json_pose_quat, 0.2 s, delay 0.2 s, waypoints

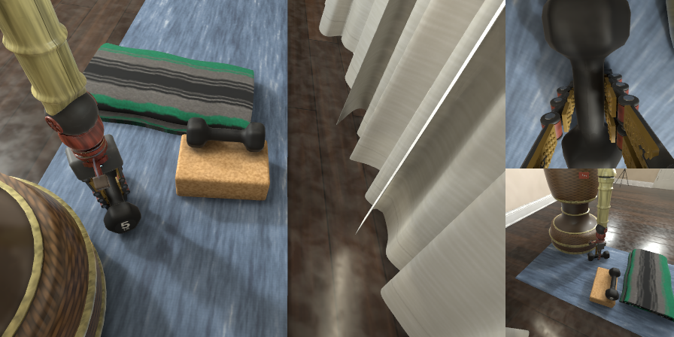R 368 70 27, 8 -1 -100, -97 23 -8, 29. Camera 235 -435 734, 50 40 -77, 74 -67 13
{"arm": {"position": [0.368, 0.070, 0.027], "rotation": [0.029, -0.621, 0.782, -0.030], "gripper": 0.029}}

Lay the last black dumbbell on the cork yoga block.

{"arm": {"position": [0.368, 0.069, 0.031], "rotation": [0.026, -0.621, 0.783, -0.034], "gripper": 0.000}}
